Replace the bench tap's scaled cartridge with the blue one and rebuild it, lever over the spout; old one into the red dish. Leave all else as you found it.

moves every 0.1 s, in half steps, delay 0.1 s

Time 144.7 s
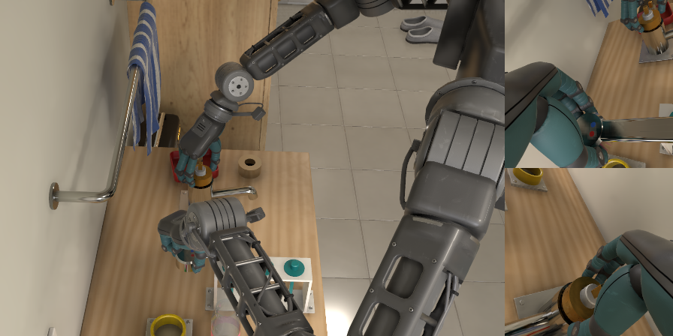C543 R482762522500600501428500430053t515513625i524581625m506581626r490540566e569670571 L481739442500600500563500422036t516480624i524429625m506430625r490457556e538684343

R500500498500450498500e505552470
R500500498500436498500t500502500i500498500m500497500e498556455
R500500500500424500500t500505500i500495500m500495500
R500500502500410500500i500495500m500495500
R498498500500426500500t500505500i500499500m500499500
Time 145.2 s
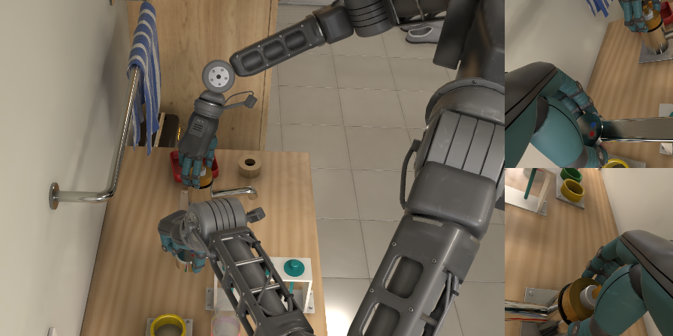C543 R482762522500600500472500404048t515516625i524578626m506578626r490540566e564679559 L481739442500600500563500422036t516480624i524429625m506430625r490457556e538684343

R500498500500460500500t499500500i500501500
Rt499507499i499497500m500497499
Rt500515497i499492499m500492498r500500497
Rt501523495i499488498m500488497
Rr500500497
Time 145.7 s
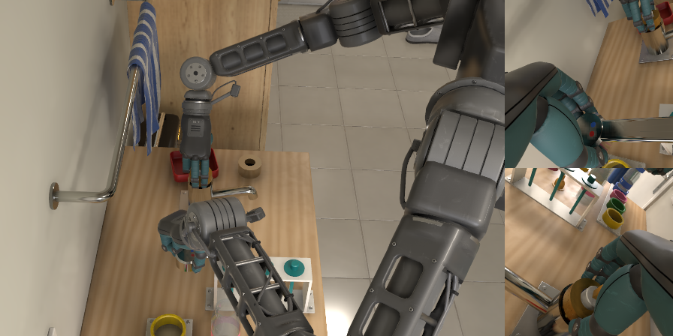C543 R482762522500600500498500400044t516518624i524577626m506577625r490540564e560679554 L481739442500600500563500422036t516480624i524429625m506430625r490457556e538684343

Rt500523495i499488498m500488497r500500497
R498500500500530500500t501530492i498484497m500484496
R498502500502570500500t501532491m500484495r500500497
R500500502500588502500r500501497e566500577
R499500502500582502500
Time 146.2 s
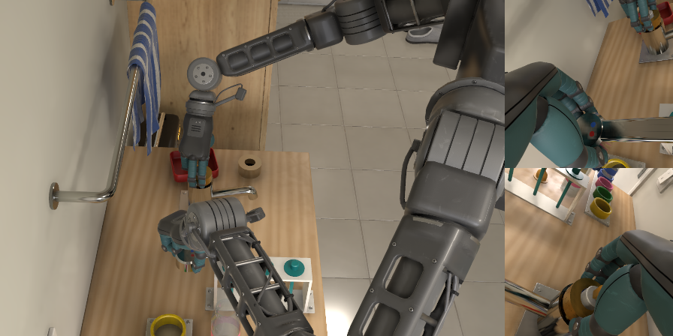C543 R482762522501600501467501405043t516518624i524576625m506576625r490540560e568680564 L481739442500600500563500422036t516480624i524429625m506430625r490457556e538684343

R499500502500574502500
R499500502500570502500r500501498e529492534
R500500502499566502500e534512521
R500500500498562500500e540536503
R500500500500564500500t503532491r500501499e544554487
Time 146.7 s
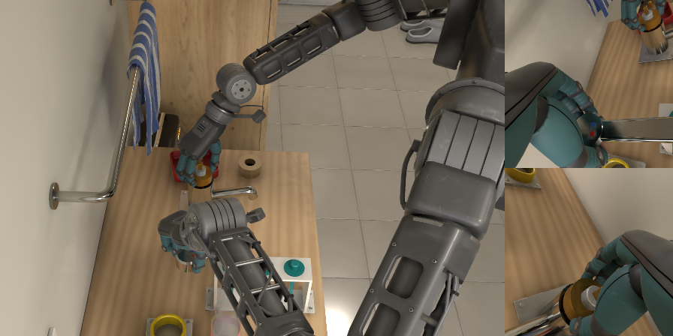C543 R482762522500600500418500443043t515519624i524576625m506577625r490542557e578681570 L481739442500600500563500422036t516480624i524429625m506430625r490457556e538684343

R500500500500572500500
R500500500500578502500
R500500500502586501500
R500500502502596500500
R500500502500604500500e493550428
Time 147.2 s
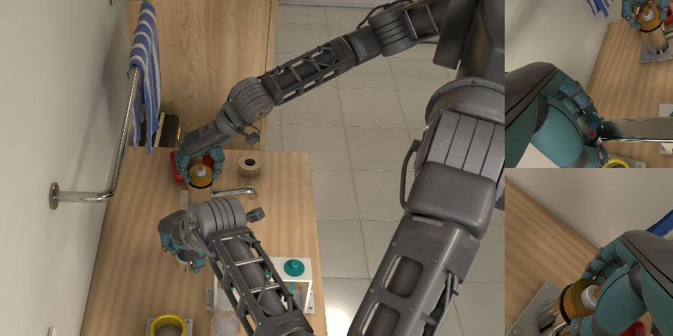C543 R482762522500600500400500508043t515519624i524576625m506577625r490543556e585696561 L481739442500600500563500422036t516480624i524429625m506430625r490457556e538684343

R500500502502608500500
R500500500502586501500
R502500500502544501500
R502500501502512500500 Lt502465489i498518495
hold
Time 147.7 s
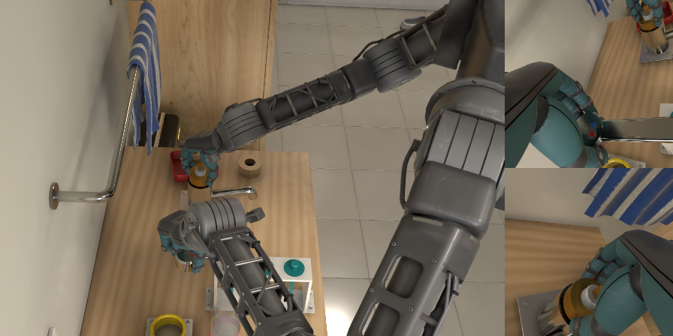C543 R482762522499600500427499568043t515519625i524576625m506577625r490543556e581702547 L480739442500600500563500422036t516480624i524429625m506430625r490457556e538684343

hold
R502500501500528500500
R500500502500556500500e470504454
R500498502502572500500
R502498501502572500500
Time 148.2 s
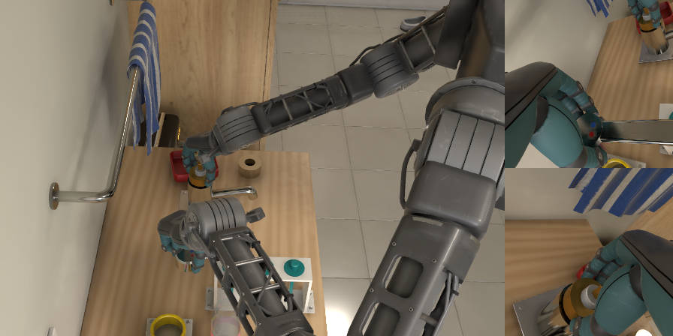C543 R482762522499600500447500585043t514519624i524576625m507577625r490543556e576702539 L480739442500600500563500422036t515480624i524430625m506430625r490457556e538684343

R502498501501574498500
R502498501500568498500t505531490m499483495e452478444
R504498501502544500500
R504498501502518500500
hold
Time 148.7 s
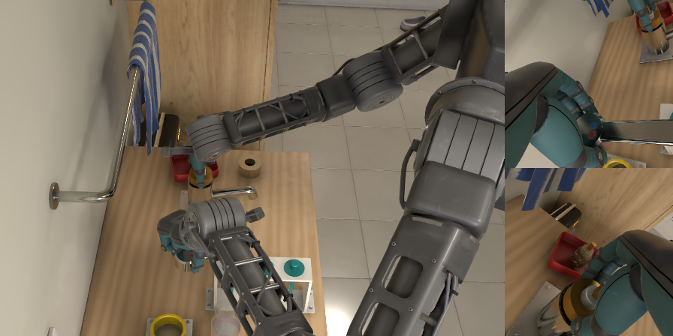C543 R482762522499600501496499600043t514519624i525576626m507577625r490543556e568700528 L480739442500600500563500422036t515480624i524430625m506430625r490457556e538684343

hold
Rt505524495i498488498m499487497
R502496501t502508499i499496499m499495499
Rt500499500i500501500m500501500 Lt504465488
R502496500t500497500i500503500m500503500
R500494500t499496500i500505500m500506500
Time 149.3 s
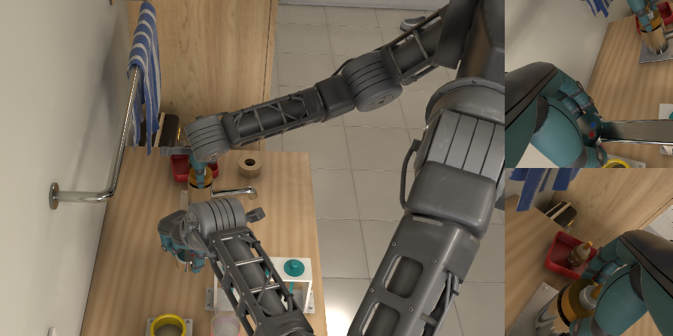C543 R482762522500600501497499600047t514516624i525577626m507578626r490543556e568699528 L481739442500600500563500422036t515480624i524430625m506430625r490457556e538684343

R500494500t500490500i499511500m500510500r500498504
R500482500t500492500i499508500m500506500r500497506
R500466498t501495500i499504500r500497507
R500436500500494500500t501496500i500503500m500503500r500499506
R504416507500488500500i500503500e508496541
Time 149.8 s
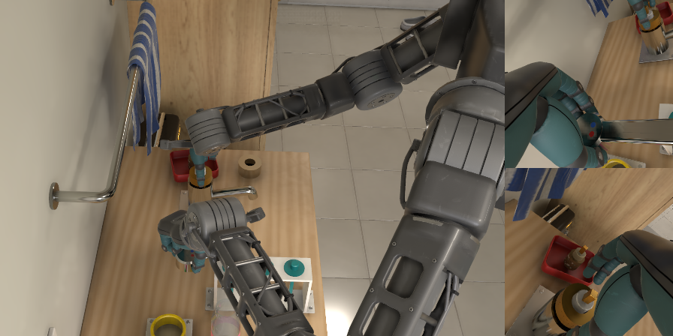C543 R482754522500600501495499600065t515507625i524587626m507587626r490539563e568699530 L481739442500600500563500422036t515480624i524430625m506429625r490457556e538684343

R526434533500482500500e530504567
R549470560500476498500e559512585
R566504579500474498500r500500501e581516592
R569518582500476498500e589512590
R569524584500478500500e592504585 Lt505465488i497519494
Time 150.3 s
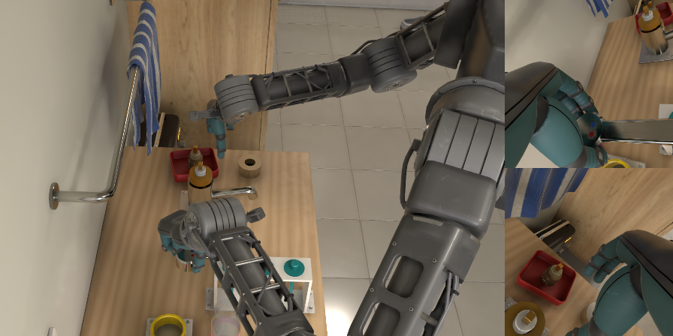C543 R494747537500600501475499597070t515504625i524589626m507589626r490540566e584702551 L481739442500600500563500422036t515480624i524430625m506429625r490457556e538684343

R567528583500478500500e593494579
R564540577500478500500e590486567
R555556567500478498500
R537578545498482499500
R520590522498488500500
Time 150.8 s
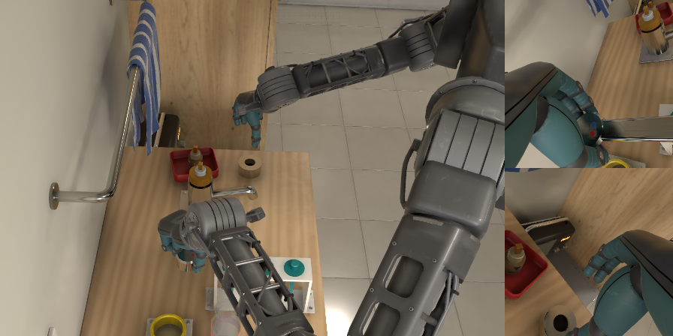C543 R509760555500600500457500590070t515504625i524589626m507589626r490540566e604699566 L481739442500600500563500422036t516480624i524430625m506430625r490457556e538684343

R508576506
R502550501500496500500
R498524500
hold
hold
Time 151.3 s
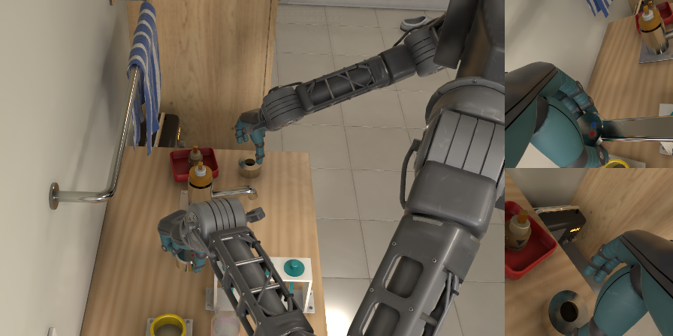C543 R510772556500600500454500589070t515504625i524589626m507589626r490540566e606701563 L481739442500600500563500422036t516480624i524430625m506430625r490457556e538684343

hold
R498514500
R498530500
R500546498e491506490
R500552498
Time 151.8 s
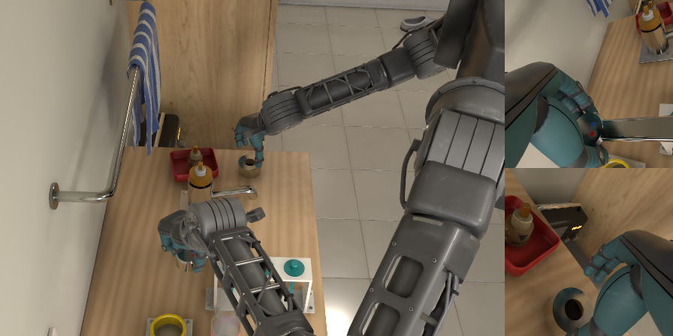C543 R510777555500600500454500589070t515504625i524589626m507589626r490540566e604702562 L481739442500600500563500422036t516480624i524430625m506430625r490457556e538684343

R500544502
R500532500
R500516500
hold
hold
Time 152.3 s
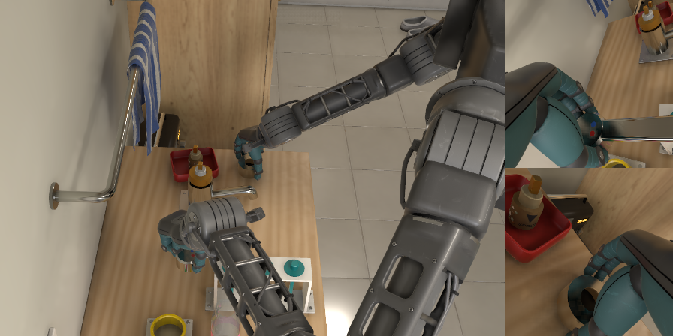C543 R510784556500600500454500589070t515504625i524589626m507589626r490540566e603704559 L481739442500600500563500422036t516480624i524430625m506430625r490457556e538684343

Rt500504500i500496500m499495500
hold
Rt500504500i500496500m500495500
Rt500504500i500496500m500495500
Rt500504500i500495500m500495500 Lt502465488m500515494
Rt500504500m500494500
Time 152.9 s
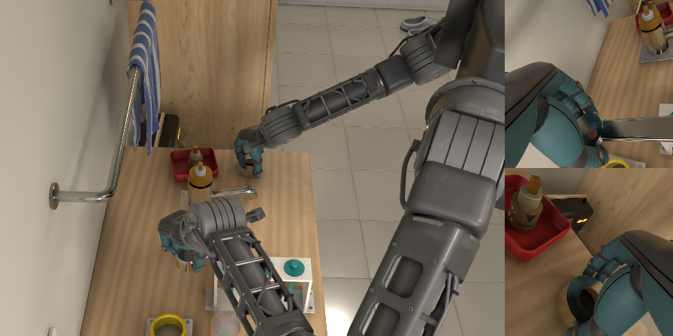C543 R510784556500600500454500589057t515510625i524583626m506581626r490540566e603704559 L481739442500600500563500422036t516480624i524430625m507430625r490457556e538684343

Rt500504500i500495500m500494500
Rt500499500i500495500m500499500
Ri500495500m500500499
Rt500504500i500499500m500497499
Rt501515499i499496499m500492498r500501498
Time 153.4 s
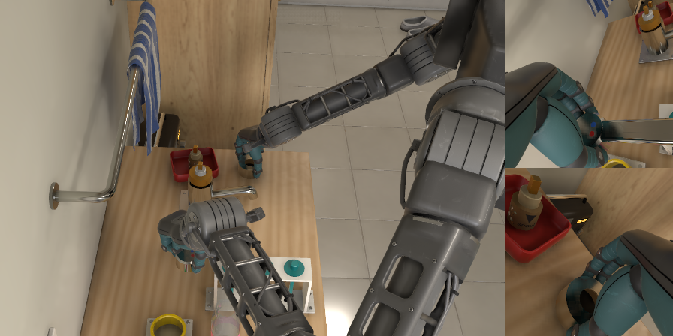C543 R510784556500600500454500589054t515509625i524578626m506579625r490540566e603704559 L481739442500600500563500422036t515480624i524430625m507429625r490457556e538684343

Rt501524497i499492499m500488498r500500497
Rt501525496i499489498m500488497
Rt501525496i499488498m500487497r500500497
Rm500486497r500500497
hold
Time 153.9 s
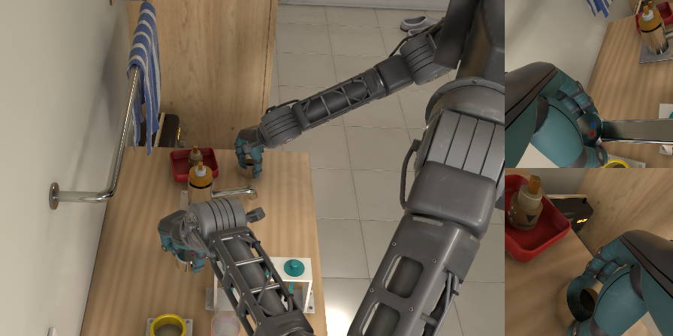C543 R510784556500600500454500589050t515512625i524577625m506577625r490540562e603704559 L481739442500600500563500422036t515480624i524430625m507429625r490457556e538684343

Rr500500497
R500498500 Lt504465489m499515495
R500484500
R500464500500498502500r500501498
R500434500500492502500
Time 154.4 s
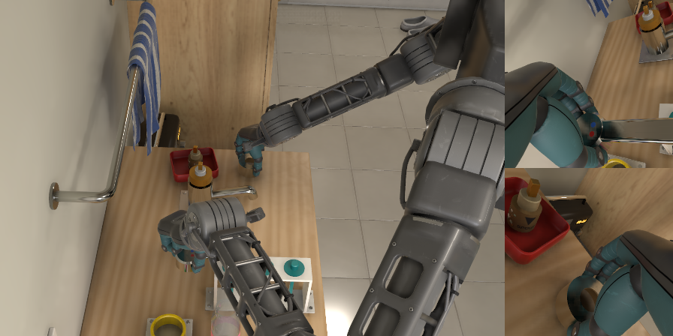C543 R510781556500600500454500589050t515512625i524577625m506577626r490540558e604703561 L481739442500600500563500422036t515480624i524430625m506429625r490457556e538684343

R500410500500484500500e516472543
R498392500500480498500r500501499e516464550
R495388497500478500500e511464545
R483394481500478500500e497470531
R468410462500476500500m499487496r500501499
